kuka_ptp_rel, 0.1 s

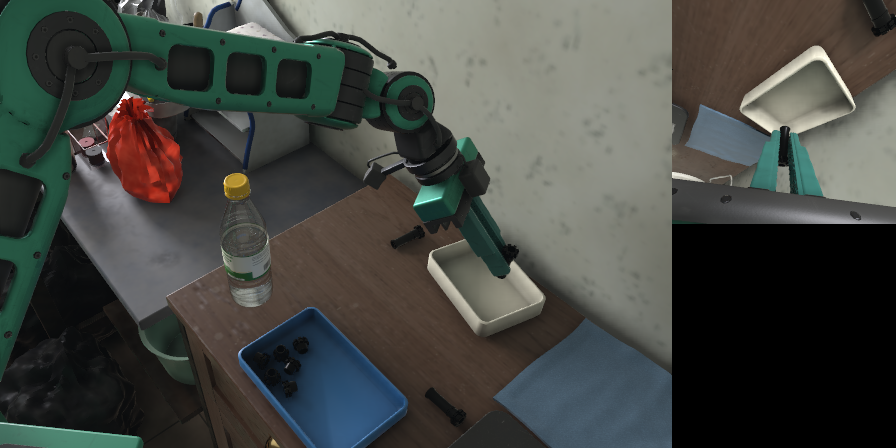R joints -74 42 -26 86 23 39 55, 802 446 84, 58 -14 -80, 27 96 3, 13. Camera 636 -154 720, -7 71 -70, 99 10 0

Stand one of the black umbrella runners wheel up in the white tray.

PTP_REL {A1 -0.21, A2 0.90, A3 -0.36, A4 -0.30, A5 0.59, A6 -0.29, A7 -0.20}
GRIP(0.0)
